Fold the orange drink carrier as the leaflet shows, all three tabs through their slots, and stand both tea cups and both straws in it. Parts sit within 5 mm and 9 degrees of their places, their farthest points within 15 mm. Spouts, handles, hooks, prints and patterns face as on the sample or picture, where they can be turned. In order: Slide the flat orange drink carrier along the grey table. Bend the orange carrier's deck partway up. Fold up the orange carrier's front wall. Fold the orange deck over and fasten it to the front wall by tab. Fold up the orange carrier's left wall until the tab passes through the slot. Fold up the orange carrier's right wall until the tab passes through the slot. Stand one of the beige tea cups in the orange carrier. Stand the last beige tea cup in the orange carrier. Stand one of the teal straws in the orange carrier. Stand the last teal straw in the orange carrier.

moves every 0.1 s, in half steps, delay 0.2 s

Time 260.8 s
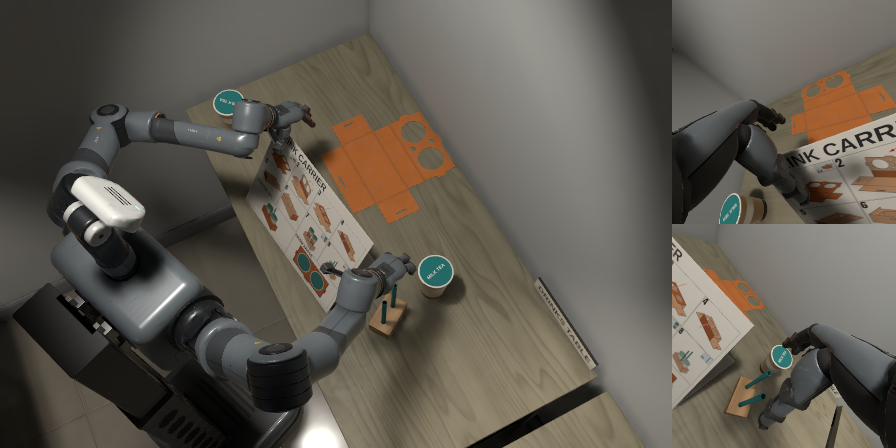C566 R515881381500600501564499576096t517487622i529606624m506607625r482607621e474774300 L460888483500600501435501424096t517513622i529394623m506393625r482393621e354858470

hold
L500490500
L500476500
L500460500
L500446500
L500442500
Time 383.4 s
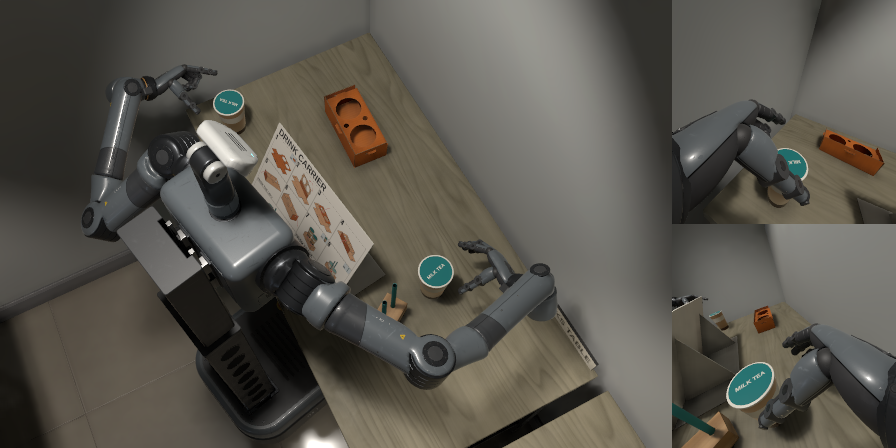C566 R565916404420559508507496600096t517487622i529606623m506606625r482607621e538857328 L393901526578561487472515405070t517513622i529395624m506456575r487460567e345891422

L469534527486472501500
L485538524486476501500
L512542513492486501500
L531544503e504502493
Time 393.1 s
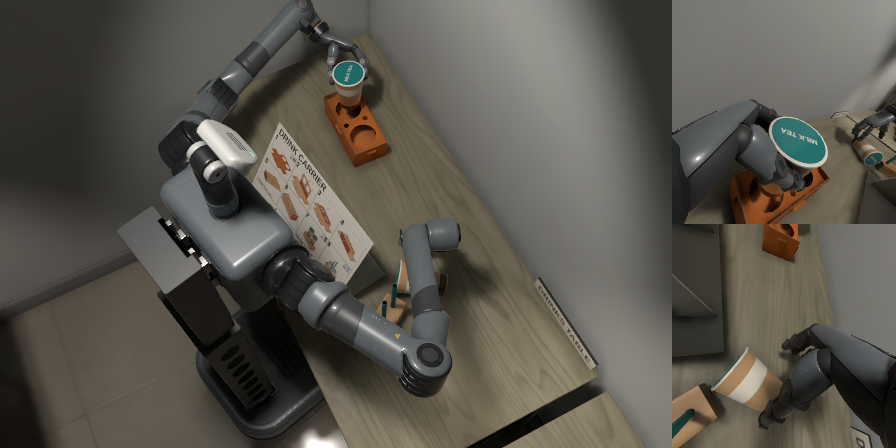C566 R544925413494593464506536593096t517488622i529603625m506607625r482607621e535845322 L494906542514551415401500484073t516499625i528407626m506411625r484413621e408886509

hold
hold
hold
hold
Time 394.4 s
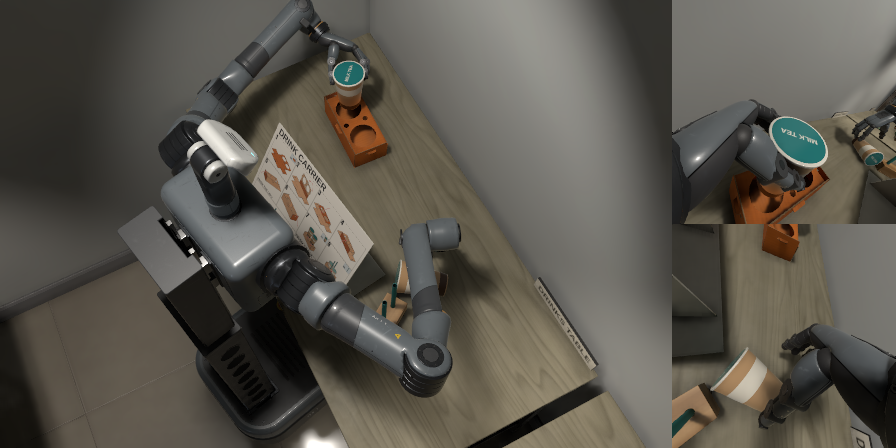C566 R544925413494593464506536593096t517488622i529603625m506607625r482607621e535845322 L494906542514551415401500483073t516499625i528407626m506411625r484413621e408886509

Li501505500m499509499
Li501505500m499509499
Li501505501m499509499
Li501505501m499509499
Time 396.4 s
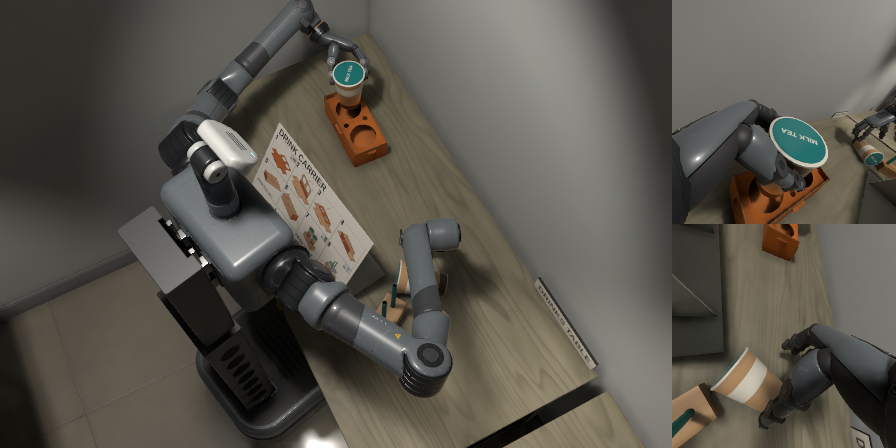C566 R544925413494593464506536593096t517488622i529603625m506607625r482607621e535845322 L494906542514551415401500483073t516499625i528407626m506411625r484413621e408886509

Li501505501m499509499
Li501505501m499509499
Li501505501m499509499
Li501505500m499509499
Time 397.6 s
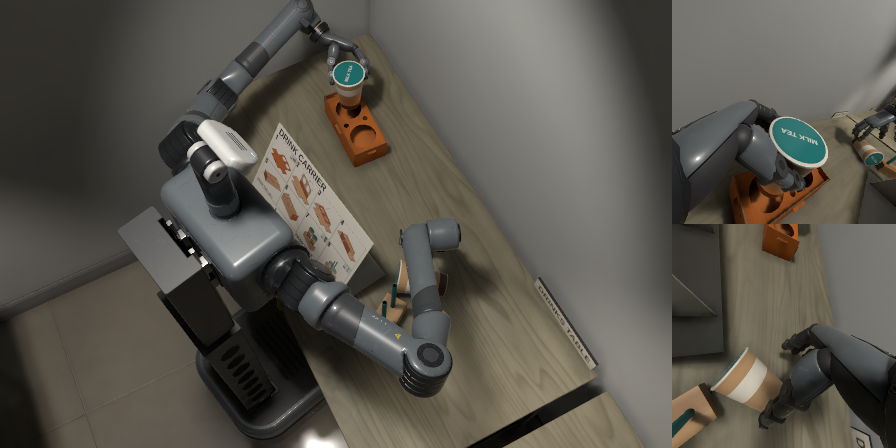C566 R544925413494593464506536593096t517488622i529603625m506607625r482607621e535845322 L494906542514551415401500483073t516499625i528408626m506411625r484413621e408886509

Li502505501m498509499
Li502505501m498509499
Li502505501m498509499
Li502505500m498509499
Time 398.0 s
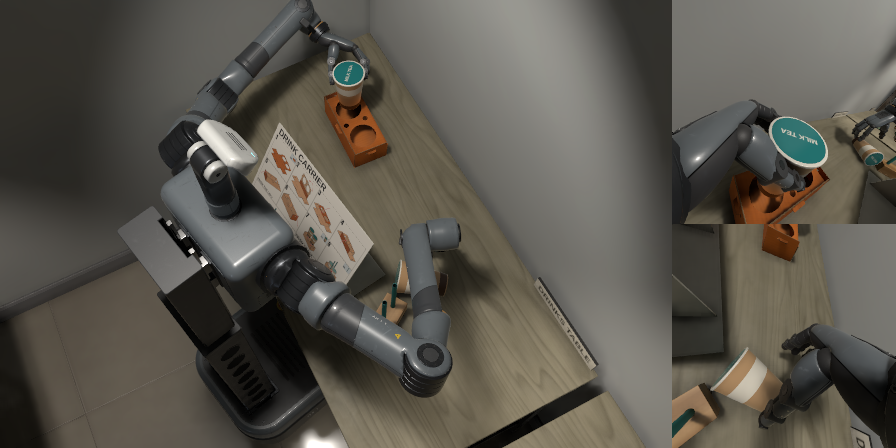C566 R544925413494593464506536593096t517488622i529603625m506607625r482607621e535845322 L494906542514551415401500483073t516499625i528408626m506411625r484413621e408886509

Li502505500m498509499
Li502505500m498509499
Li502505501m498509499
Li502505501m498509499
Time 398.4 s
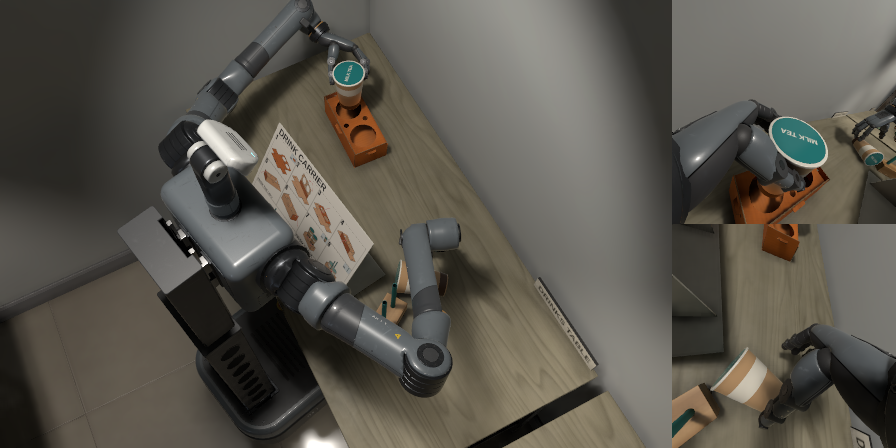C566 R544925413494593464506536593096t517488622i529603625m506607625r482607621e535845322 L494906542514551415401500483073t516499625i528408625m506411625r484413621e408886509

Li502505501m498509499
Li502505500m498509499
Li502505500m498509499
Li502505500m498509499
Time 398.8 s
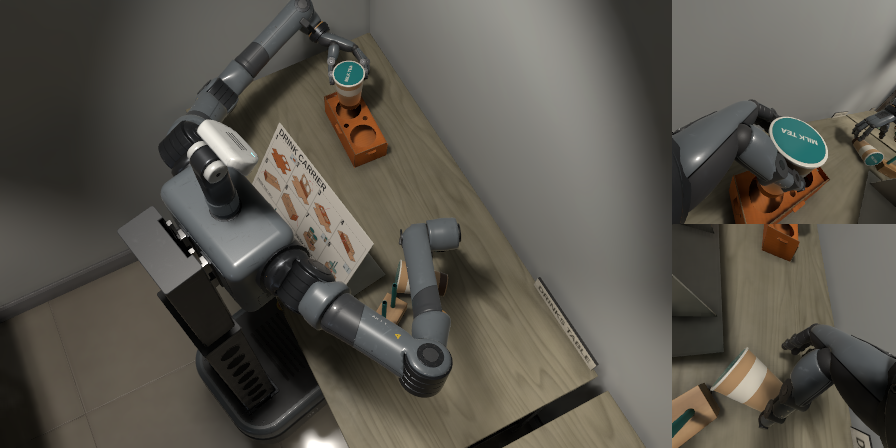C566 R544925413494593464506536593096t517488622i529603625m506607625r482607621e535845322 L494906542514551415401500483073t516499625i528408626m506411625r484413621e408886509

Li502505501m498509499
Li502505501m498509499
Li502505501m498509499
Li502505500m498509499
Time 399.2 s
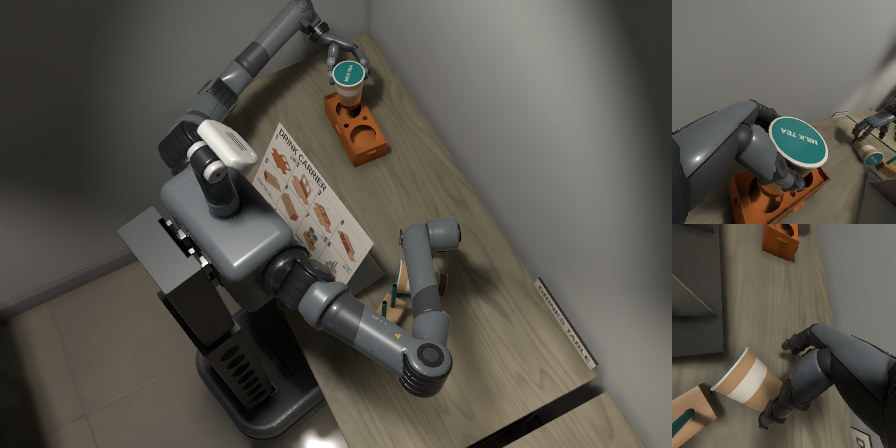C566 R544925413494593464506536593096t517488622i529603625m506607625r482607621e535845322 L494906542514551415401500483073t516499625i528408625m506411625r484413621e408886509

Li502505500m498509499
Li502505500m498509499
Li502505501m498509499
Li502505501m498509499
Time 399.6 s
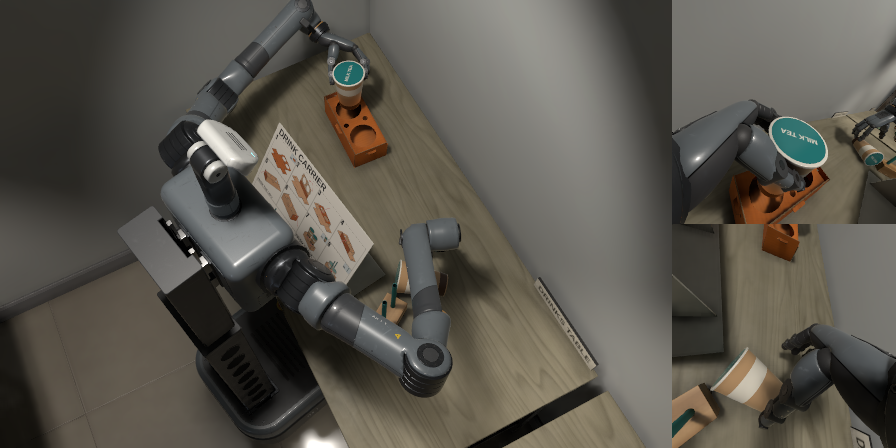C566 R544925413494593464506536593096t517488622i529603625m506607625r482607621e535845322 L494906542514551415401500483073t516499625i528408625m506411625r484413621e408886509

Li502505501m498509499
Li502505500m498509499
Li502505500m498509499
Li502505500m498509499
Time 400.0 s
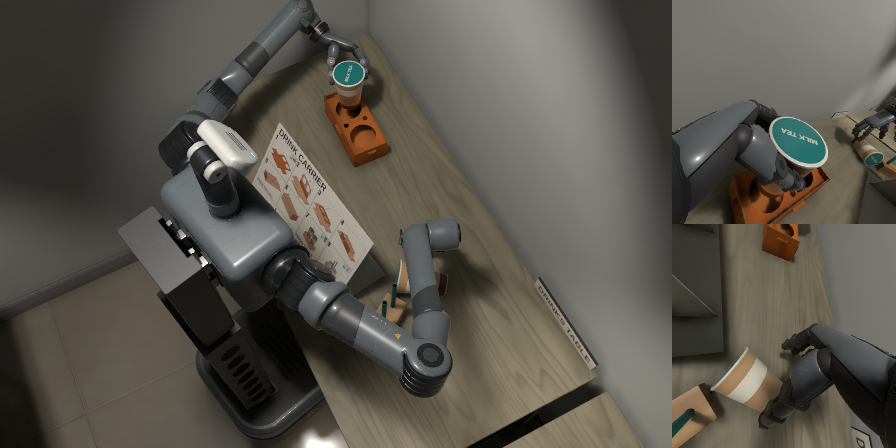C566 R544925413494593464506536593096t517488622i529603625m506607625r482607621e535845322 L494906542514551415401500483073t516499625i528408626m506411625r484413621e408886509

Li502505501m498509499
Li502505501m498509499
Li502505501m498509499
Li502505500m498509499
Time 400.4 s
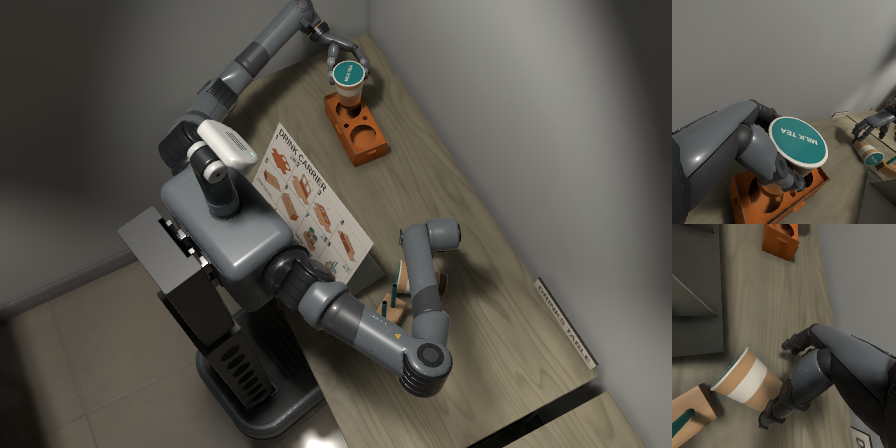C566 R544925413494593464506536593096t517488622i529603625m506607625r482607621e535845322 L494906542514551415401500483073t516499625i528408625m506411625r484413621e408886509

Li502505500m498509499
Li502505500m498509499
Li502505501m498509499
Lt503486501i502505501m498509499
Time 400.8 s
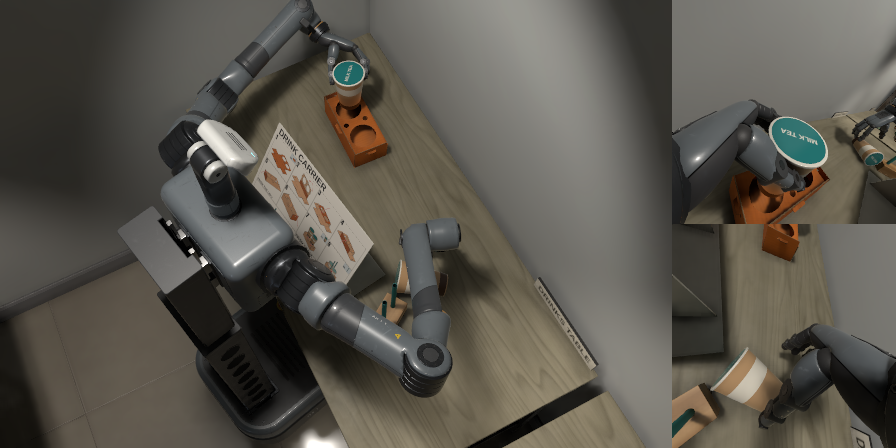C566 R544925413494593464506536593096t517488622i529603625m506607625r482607621e535845322 L494906542514551415401500483073t516499625i528408625m506411625r484413621e408886509

Li502505501m498509499
Li502505500m498509499
Li502505500m498509499
Li502505500m498509499
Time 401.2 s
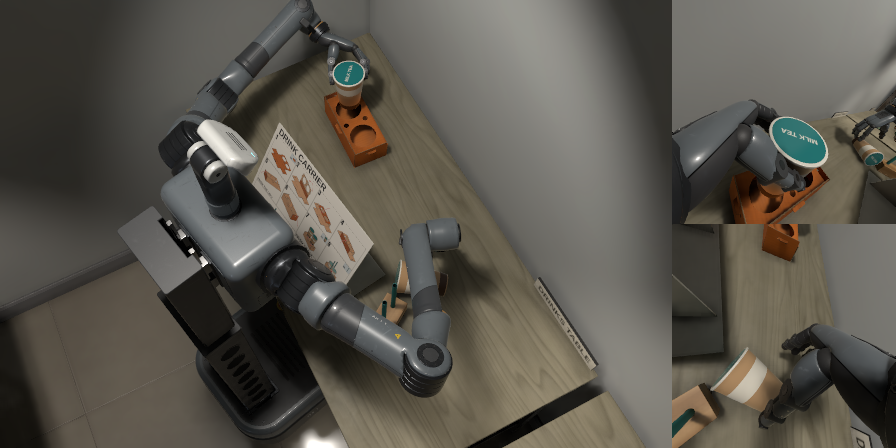C566 R544925413494593464506536593096t517488622i529603625m506607625r482607621e535845322 L494906542514551415401500483073t516499625i528408626m506411625r484413621e408886509

Li502505501m498509499
Li502505501m498509499
Li502505501m498509499
Li502505500m498509499
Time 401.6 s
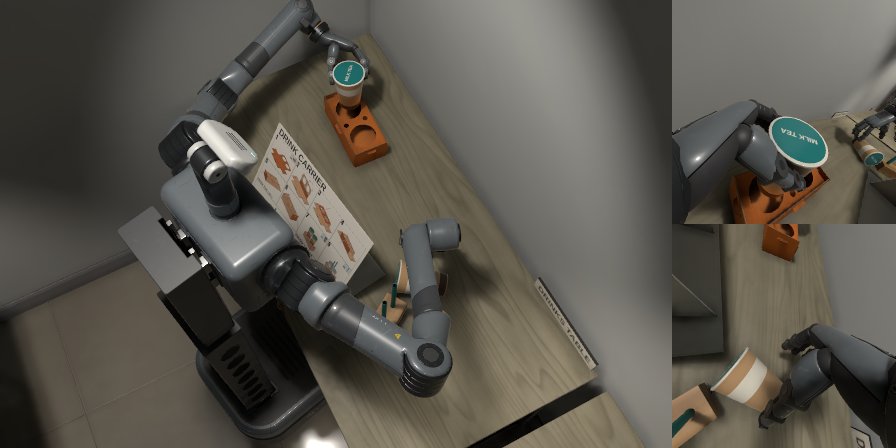C566 R544925413494593464506536593096t517488622i529603625m506607625r482607621e535845322 L494906542514551415401500483073t517499625i528408625m506411625r484413621e408886509

Li502505500m498509499
Lt502486500i503505500m498509499
L500498500i503505501m498509500
L497508497t502485501i503505501m498509499
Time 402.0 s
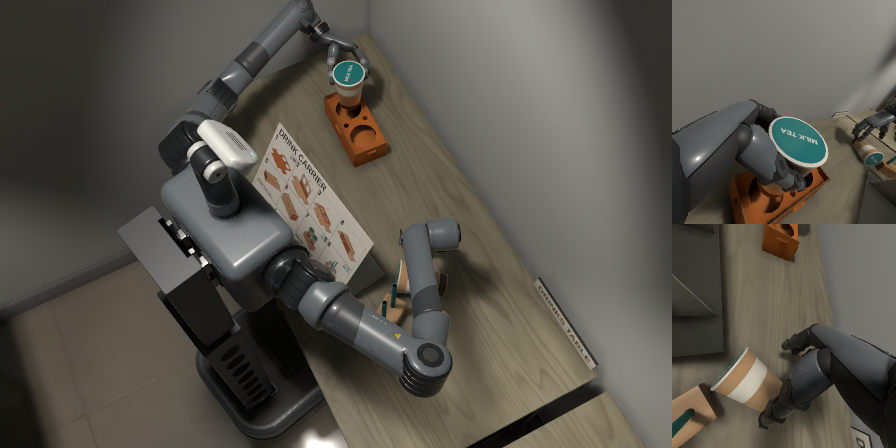C566 R544925413494593464506536593096t517488622i529603625m506607625r482607621e535845322 L494906542514551415401500483073t517500625i528408625m506412625r484413621e408886509

L494520495501500498500t502485501i502506501m498510499r500501500
L494528495i502507501m498510499
L495532496503500500500i503506501m498510499
L497538497i503506500m498510499
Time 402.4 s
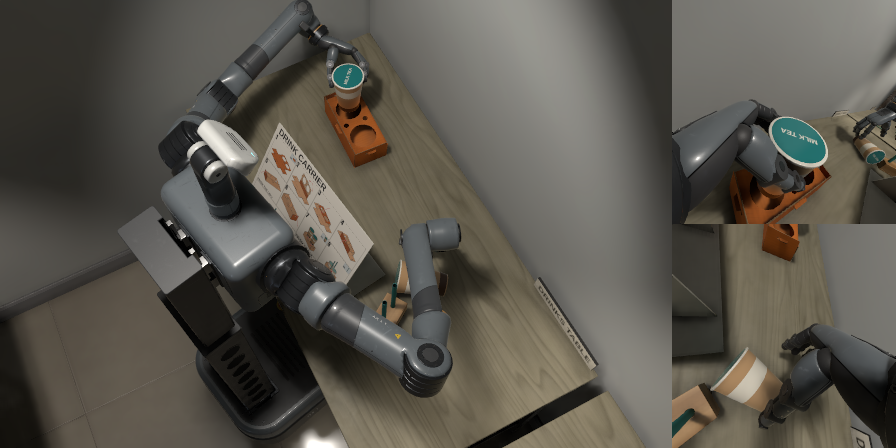C566 R544925413494593464506536593096t517488622i529603625m506607625r482607621e535845322 L494909541515552416401501483073t516500624i528408626m506412625r484414621e407887509

L498540499i503506500m498510499
L498542499i503506500m498510499
L498546499i503506501m498510499
L498538499i503506501m498510499
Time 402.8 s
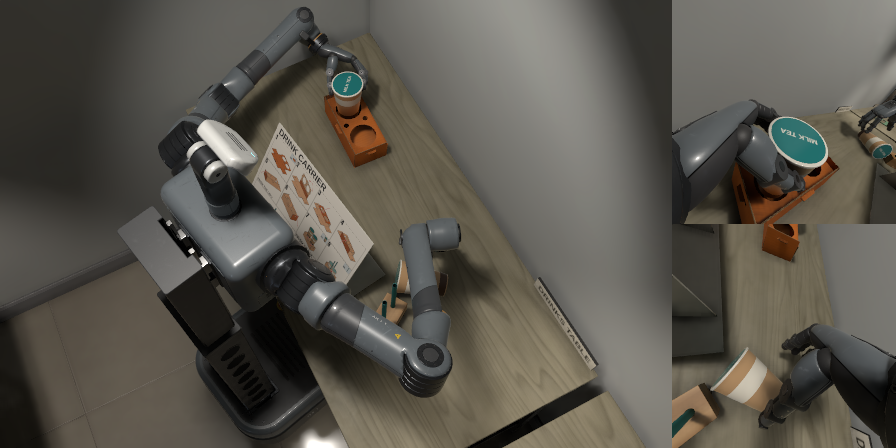C566 R544925413494593464506536593096t517488622i529603625m506607625r482607621e535845322 L493918541515552416401501483073t516500624i528408625m506412625r484414621e408889507

L498528499i503506501m498510499
L500520500i503506501m498510499
L500516500i503506501m498510499
L500508500i503506500m498510499
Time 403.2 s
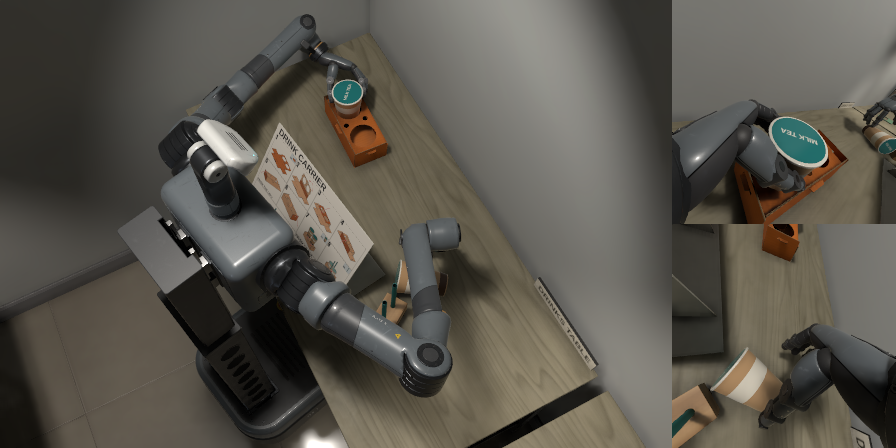C566 R544925413494593464506536593096t517488622i529603625m506607625r482607621e535845322 L493927541515552416401501483073t516500624i528408626m506412625r484414621e411890506

Lt500484500i503506500m498509499
Li503506500m498509499
Li503505500m498509499
Lt499484501i503505501m498509499
L498508499t499488501i502504501m499507500
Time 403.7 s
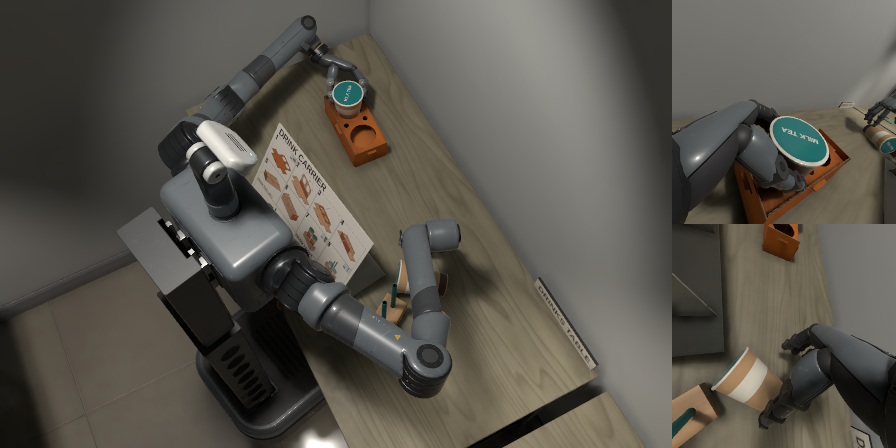C566 R544925413494593464506536593096t517488622i529603625m506607625r482607621e535845322 L493927541515552416401502484073t518500624i528408625m506412625r484414621e412890506

Lt500496500i501501500m499502500
Lt500501500i500499500m500499500r500499500
Lt500501500i500498500m500498500r500498500
Lt500501500i500498500m500498500r500497500
Lt500502500i500497500m500497500r500497500
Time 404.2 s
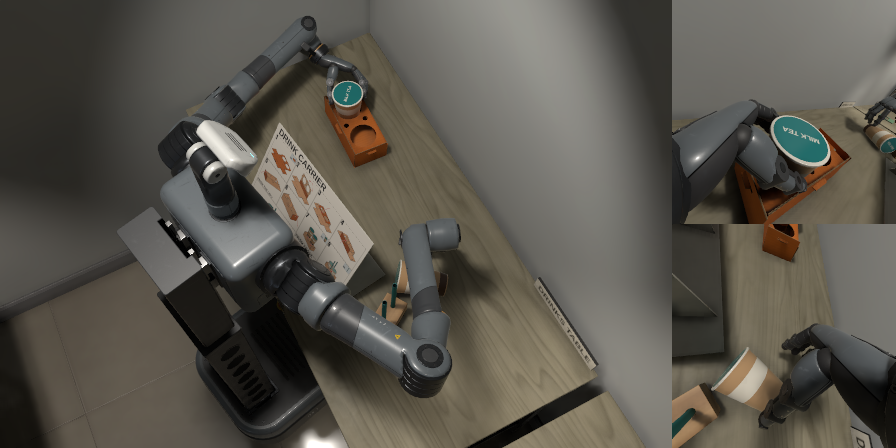C566 R544925413494593464506536593096t517488622i529603625m506607625r482607621e535845322 L493928541515552416401501483076t518502624i528407625m506412625r484414621e412890506

Lt500505500i501494500m500493500r499493500
Lt499510498i501492499m500484499r499486500
Li501492498m500485499r499483500
Li501494498
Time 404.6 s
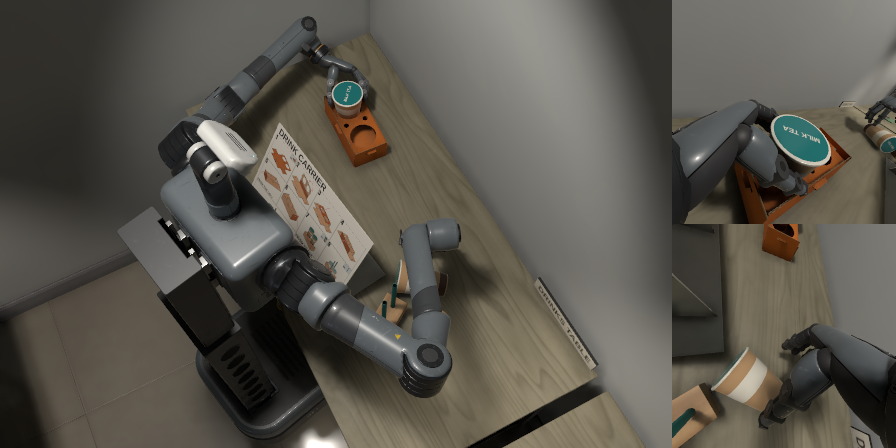C566 R544925413494593464506536593096t517488622i529603625m506607625r482607621e535845322 L493928541515552416401501483082t518505624i528403625m506408625r484410621e412890506

hold
hold
Li500499500
hold
hold
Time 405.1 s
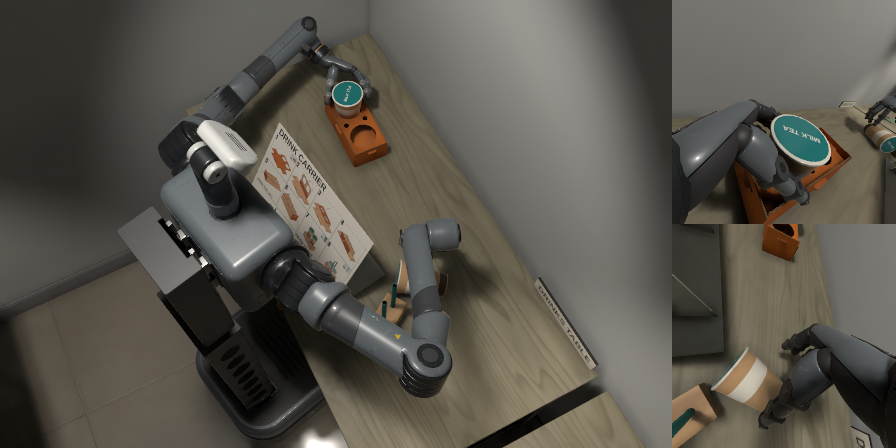C566 R544925413494593464506536593096t517488622i529603625m506607625r482607621e535845322 L493928541515552416401501483096t517513622i529394623m506393624r482393621e412890506

hold
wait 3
Le491490508
Le484480515
Le486478517
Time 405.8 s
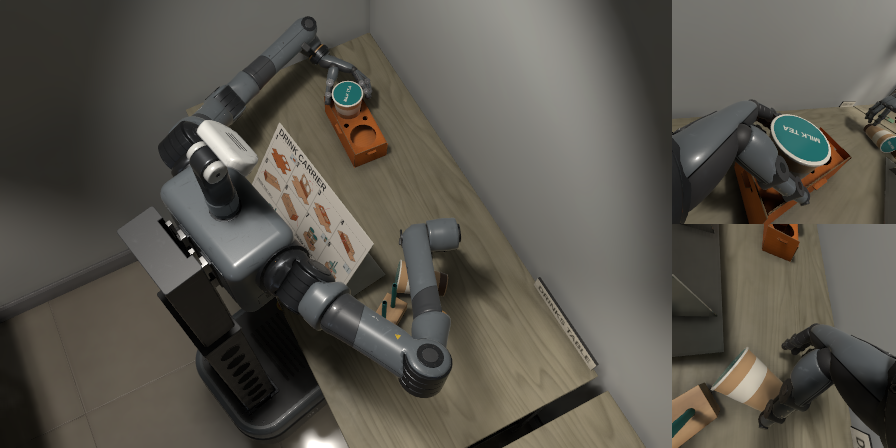C566 R544925413494593464506536593096t517488622i529603625m506607625r482607621e535845322 L493928541515552416401501483096t517513622i529394623m506393624r482393621e412890506

Le490478515
L499494507
R500500500 L496486517
L495480525
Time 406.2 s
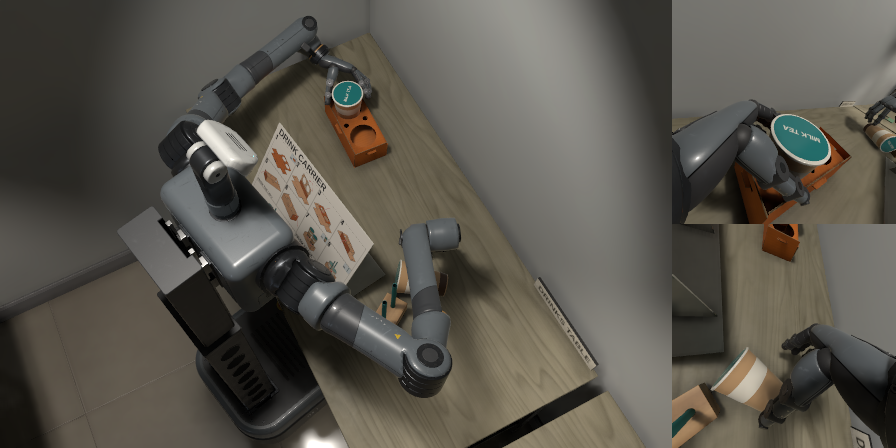C566 R544925413494593464506536593096t517488622i529603625m506607625r482607621e535845322 L493928540515552416401501484096t517513622i529394623m506393624r482393621e409885510

L497476529
L495472530
L496464533
L496460536
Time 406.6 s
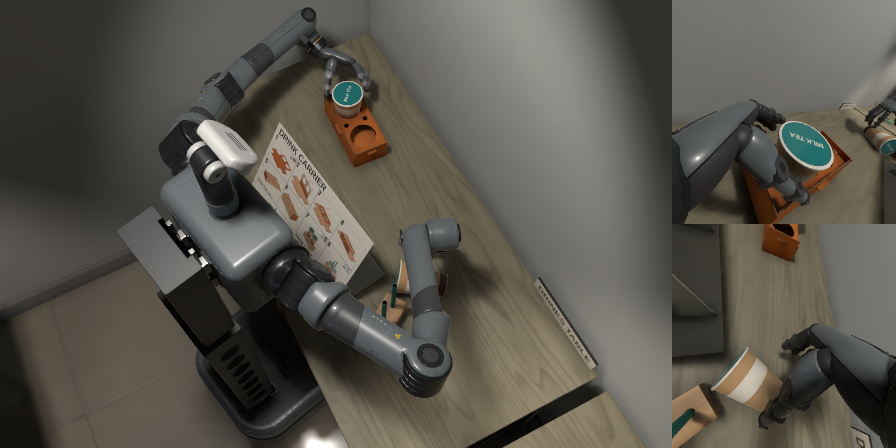C566 R544925413494593464506536593096t517488622i529603625m506607625r482607621e535845322 L492924546515552416401501483096t517513622i529394623m506393624r482393621e413881512

L494460535
L494460532503500500500
L495468522e547458503
L494482510500500500500e531478500
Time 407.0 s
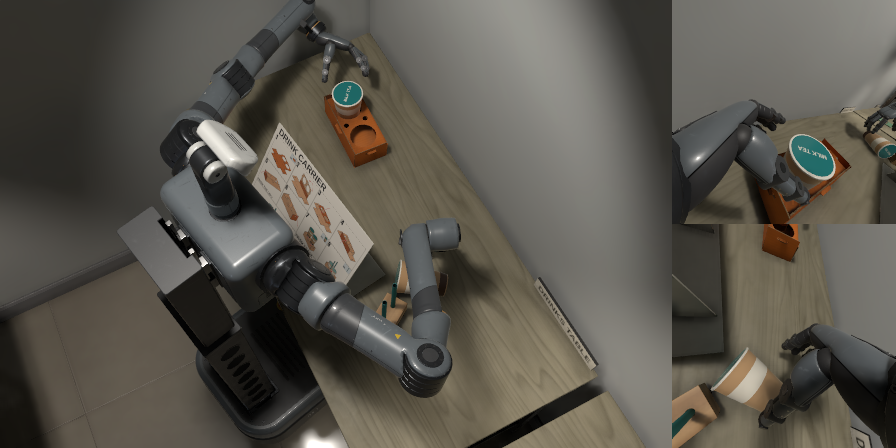C566 R544925413494593464506536593096t517488622i529603625m506607625r482607621e535845322 L491916553515552416401501483096t517513622i529394623m506393624r482393621e422871514

Le513490500
R495498509498498499500 L491504508e508488499
Le506490502
Re500496503 L491506508
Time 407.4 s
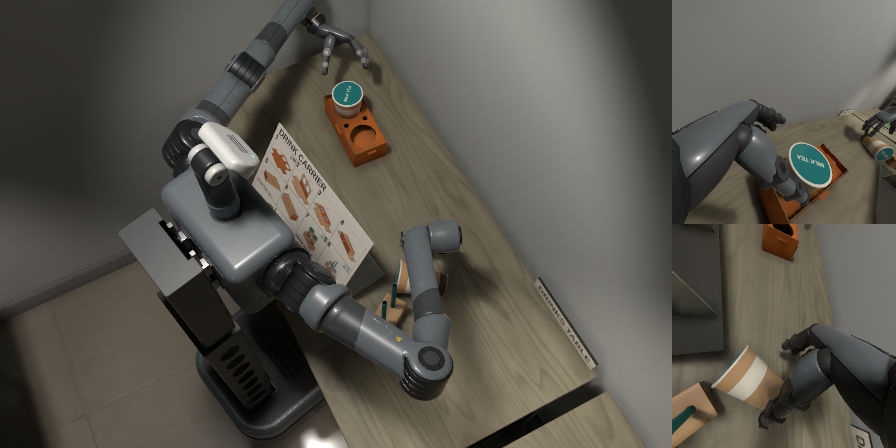C566 R544925412494593464506536593096t517488622i529603625m506607625r482607621e535845322 L492911554515552416401502484096t517513622i529394623m506393624r482393621e429865514

hold
hold
hold
hold
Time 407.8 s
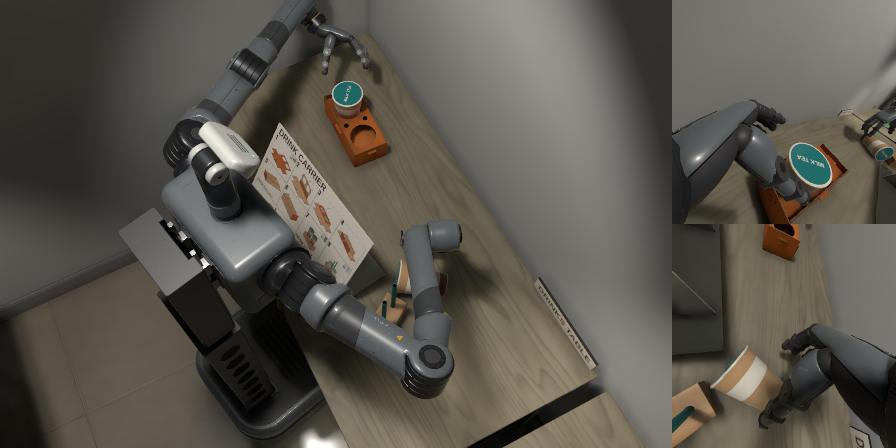C566 R544925413494593464506536593096t517488622i529603625m506607625r482607621e535845322 L492911555515552416401502484096t517513622i529394623m506393624r482393621e431863515

hold
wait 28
L492500504e448576493
L491492495
R495498506 L492484485
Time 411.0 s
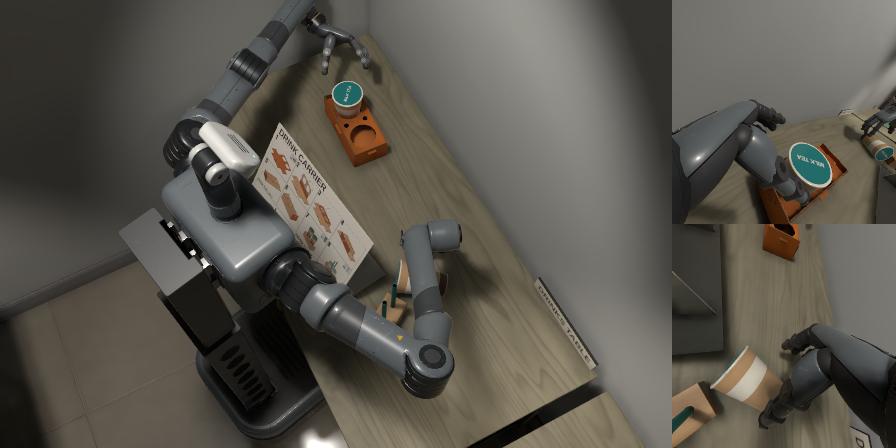C566 R544925413494593464506536593096t517488622i529603625m506607625r482607621e535845322 L492911555515552416401502484096t517513622i529394623m506393624r482393621e430863515

R499500502 L495478475501500498500
L496472468504498501500
R501500493500502500500 L495464466510496503500
R501500496 L489458472516492506500
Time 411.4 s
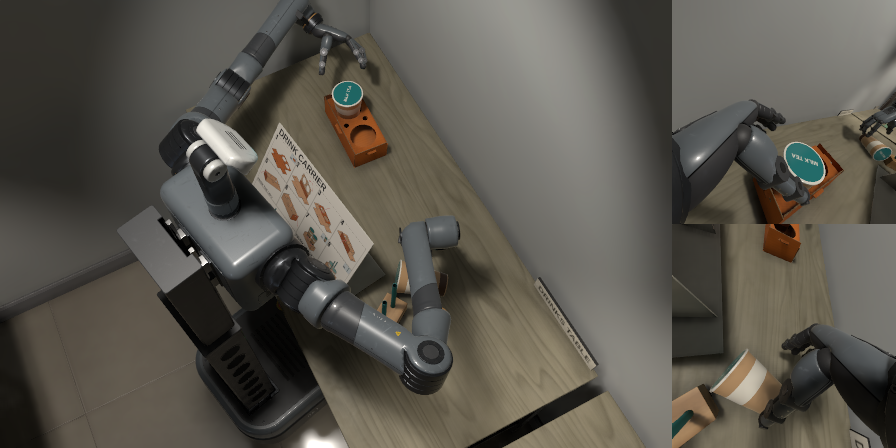C566 R544925414495593463505537593096t517488622i529603625m506607625r482607621e535845323 L489909552515553417401502483096t517513622i529394623m506393624r482393621e416881511

L484458476518490507500
R497502500 L479462479519488508500
R494514495 L474470488521486510500
R492528491 L470482495523486510500
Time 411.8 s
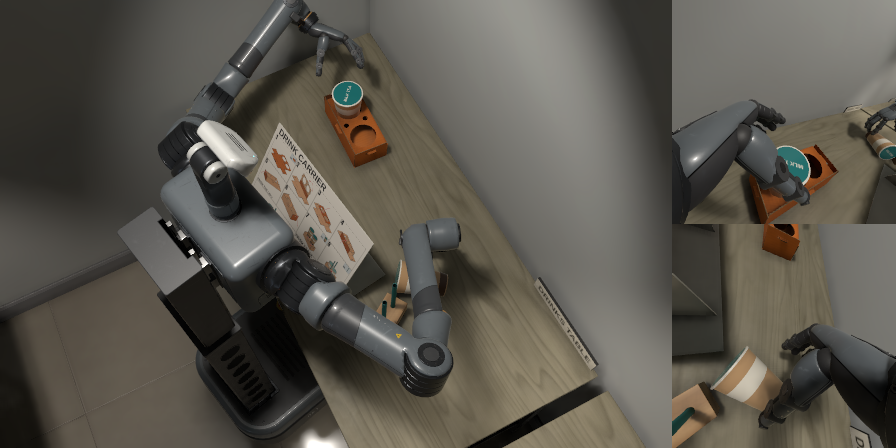C566 R544925413494593463506537593096t517488622i529603625m506607625r482607621e535844322 L487901546517563424403499477096t517513622i529394623m506393624r482393621e404889507

R489536488 L465490501526484512500
R489536488 L461492503526484512500
R488534490 L461492503528484511500
R488530490 L462494504528484513500
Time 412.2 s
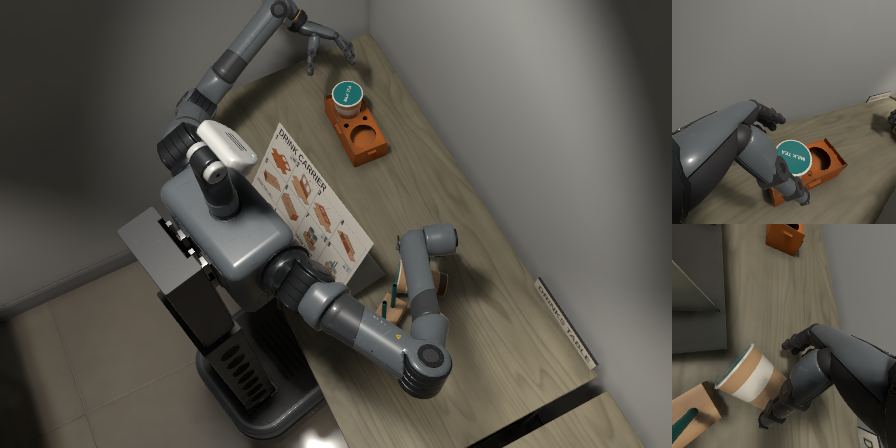C566 R542931411494593464506537593096t517488622i529603625m506607625r482607621e535846321 L481897545520577440406497466096t517513622i529394623m506393624r482393621e392891505

R488528490 L463494503528484513500
R488526490 L465492501526484512500
R491522492 L469494502523486509500
R492518494 L475496502521490510500
